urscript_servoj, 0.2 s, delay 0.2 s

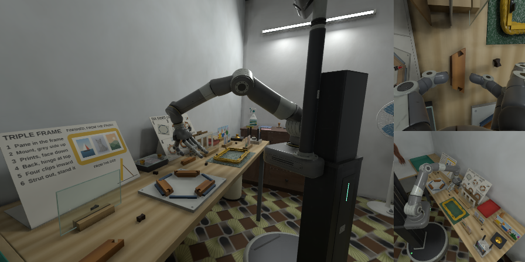R joints -74 53 -40 74 -4 89 163, 465 449 43, -4 -26 -97, -90 -42 15, 43, tips 0 -35 158, 30 121 160, 0 31 160, -30 124 157. Torso joints 655. Base. Camera -488 917 361, 86 -48 -16, -49 -87 0
servoj([-1.2938, 0.9247, -0.6920, 1.2960, -0.0628, 1.5580, 2.8476])
rq_move(183)
set_thumb([0.000, -0.035, 0.158])
set_index([0.030, 0.121, 0.160])
set_middle([0.000, 0.031, 0.160])
set_ring([-0.030, 0.124, 0.157])
set_torso([0.655])
set_base([0.000, 0.000, 0.0000])

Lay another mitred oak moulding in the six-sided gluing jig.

servoj([-1.3294, 0.9636, -0.7420, 1.3235, 0.0146, 1.5214, 2.8307])
rq_move(200)
set_thumb([0.000, -0.029, 0.157])
set_index([0.030, 0.124, 0.157])
set_middle([0.000, 0.026, 0.159])
set_base([0.000, 0.000, -0.0001])
